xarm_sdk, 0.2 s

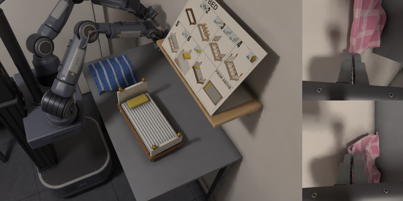R 721 -25 948, 64 0 -76, -76 -1 -64, 3. L 721 188 949, 65 0 -76, -76 0 -65, 2. Base. Camera 138 -1022 2019, 25 54 -81, 91 -40 1
right.set_servo_cartesian([721.2, -24.6, 948.2, -139.8, 0.0, -89.5])
right.set_gripper_position(20)
left.set_servo_cartesian([720.7, 188.0, 948.9, -139.4, 0.0, -89.8])
left.set_gripper_position(17)
base.move(0.0, 0.0, 0.0)

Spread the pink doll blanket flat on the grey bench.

right.set_servo_cartesian([699.8, -24.3, 926.0, -144.8, -0.1, -89.5])
right.set_gripper_position(29)
left.set_servo_cartesian([699.3, 188.1, 927.5, -144.4, -0.1, -89.8])
left.set_gripper_position(0)
base.move(0.0, -0.1, 0.0)
